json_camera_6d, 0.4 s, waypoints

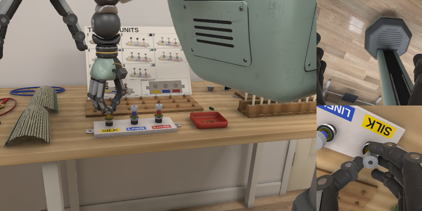R -145 4 826, -3 94 33, -75 20 -63, 16, tips 0 -16 145, 23 8 144, 0 18 148, -23 9 145. L -210 -108 508, -2 94 34, 81 -18 56, 126, tips 0 76 145, 23 -74 147, 0 -74 147, -23 -74 147. Base. Camera 356, 2 -94 -34
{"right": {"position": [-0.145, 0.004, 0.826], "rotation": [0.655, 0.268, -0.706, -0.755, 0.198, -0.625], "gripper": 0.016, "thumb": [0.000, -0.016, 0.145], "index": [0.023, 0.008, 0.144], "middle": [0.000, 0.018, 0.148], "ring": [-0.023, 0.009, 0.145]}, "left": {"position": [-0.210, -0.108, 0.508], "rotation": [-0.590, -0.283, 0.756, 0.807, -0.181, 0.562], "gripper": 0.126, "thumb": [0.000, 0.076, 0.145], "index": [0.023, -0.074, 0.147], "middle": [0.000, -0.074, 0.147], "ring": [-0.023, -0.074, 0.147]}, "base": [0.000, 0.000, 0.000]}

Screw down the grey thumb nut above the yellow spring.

{"right": {"position": [-0.144, 0.005, 0.823], "rotation": [-0.215, 0.316, -0.924, -0.976, -0.095, 0.195], "gripper": 0.000, "thumb": [0.000, -0.011, 0.144], "index": [0.023, 0.008, 0.145], "middle": [0.000, 0.012, 0.146], "ring": [-0.023, 0.010, 0.145]}, "left": {"position": [-0.210, -0.109, 0.508], "rotation": [-0.590, -0.285, 0.755, 0.807, -0.181, 0.562], "gripper": 0.126, "thumb": [0.000, 0.076, 0.145], "index": [0.023, -0.074, 0.147], "middle": [0.000, -0.074, 0.147], "ring": [-0.023, -0.074, 0.147]}, "base": [0.000, 0.000, 0.000]}
